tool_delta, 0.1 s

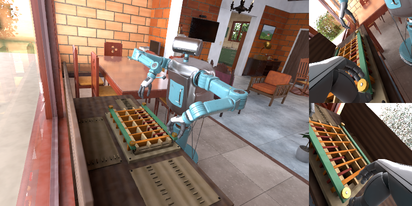R -11 458 1162, 0 100 0, -68 0 -73, 45, tips 13 16 124, 24 77 125, 6 76 125. L 183 517 793, 0 100 0, 72 0 -70, 40, tips 14 -20 124, 24 -76 125, 6 -74 124. Base. Camera 586, 5 40 92, 99 -13 0

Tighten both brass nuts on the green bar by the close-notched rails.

R492494456500500500517t502492500i500508500m500509500 L500500500500500468502t501501500i500500501m500498501 B500500500
